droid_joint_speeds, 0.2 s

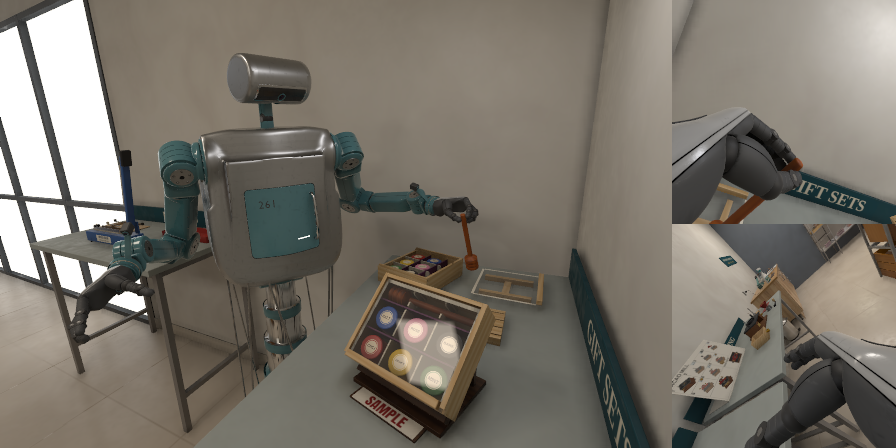R joints -34 3 34 142 32 -36 88, 348 -387 207, 90 41 -17, 35 -90 -27, 96, tips 15 -12 123, 21 106 124, 4 106 125. L joints -46 19 49 127 104 -18 10, 315 473 246, 85 -46 -27, -53 -81 -26, 9, tips 15 -33 124, 21 -56 125, 4 -57 125. Torso joints 402. Base. Camera 1029 -245 499, -88 39 -26, 42 91 -5

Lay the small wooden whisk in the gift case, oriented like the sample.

[0.00, 0.00, 0.00, 0.00, 0.00, 0.00, 0.00, 0.00, 0.000, 0.000, 0.000, 0.000, 0.000, 0.000, 0.000, 0.000, 0.000, -0.24, -0.86, 0.63, 0.34, 0.44, -0.64, -0.66, 1.00, 0.000, 0.000, 0.000, 0.000, 0.000, 0.000, 0.000, 0.000, 0.000, 0.000, 0.000, 0.000, 0.00]
